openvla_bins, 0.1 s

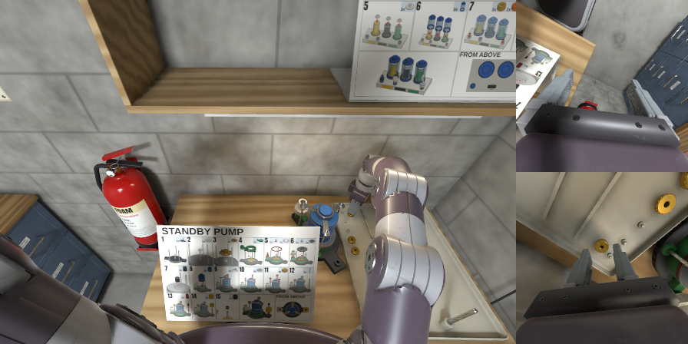R 375 138 884, 0 72 70, -66 53 -54, 39. L -383 344 495, 1 72 69, -96 20 -20, 94. Base. Camera 769, 0 -72 -69

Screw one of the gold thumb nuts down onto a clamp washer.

128 132 132 128 128 128 105 128 128 128 128 128 128 255 128 128 128
